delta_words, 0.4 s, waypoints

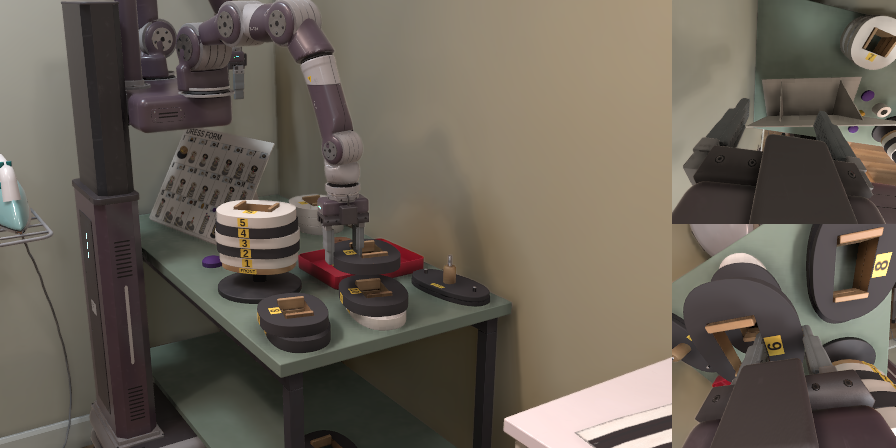R 10 521 1527, 0 100 -1, -96 0 -30, 50. L -311 286 2333, -1 100 0, 51 1 -86, 94. Base. Camera 1366, 0 28 96, 100 1 0

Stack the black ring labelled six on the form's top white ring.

R left 45 up 94 away 17 ccw 12 close 10 L left 1 tipright 1 B500500500
